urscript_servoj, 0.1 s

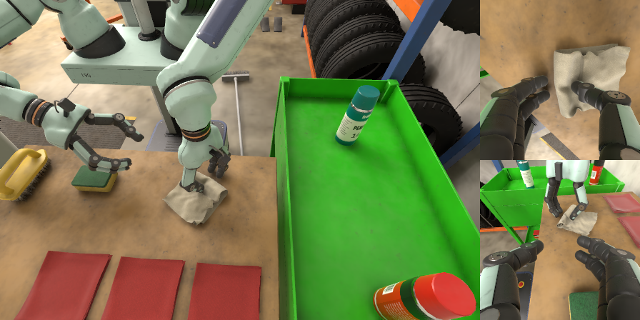R joints 41 88 77 116 110 -51 -91, 520 110 897, 2 82 -57, 99 -8 -8, 60, tips 0 -42 177, 15 41 178, -15 41 178. L joints 41 43 42 111 133 -63 27, 547 310 824, 0 -1 -100, 85 -53 0, 40, tips 0 32 177, 15 -31 178, -15 -31 178. Torso joints 492. Camera 872 433 1345, -60 -6 -80, -8 100 -2
servoj([0.7194, 1.5444, 1.3444, 2.0187, 1.9263, -0.8956, -1.5817]) # right
rq_move(155) # right
set_thumb([0.000, -0.042, 0.177]) # right
set_index([0.015, 0.041, 0.178]) # right
set_middle([-0.015, 0.041, 0.178]) # right
servoj([0.7159, 0.7580, 0.7411, 1.9319, 2.3126, -1.1075, 0.4646]) # left
rq_move(188) # left
set_thumb([0.000, 0.032, 0.177]) # left
set_index([0.015, -0.031, 0.178]) # left
set_middle([-0.015, -0.031, 0.178]) # left
set_torso([0.492])

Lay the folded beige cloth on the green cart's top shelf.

rq_move(154) # right
set_middle([-0.015, 0.041, 0.179]) # right
servoj([0.7102, 0.7628, 0.7377, 1.9251, 2.3146, -1.1125, 0.4660]) # left
rq_move(191) # left
set_thumb([0.000, 0.031, 0.177]) # left
set_index([0.015, -0.029, 0.178]) # left
set_middle([-0.015, -0.030, 0.178]) # left
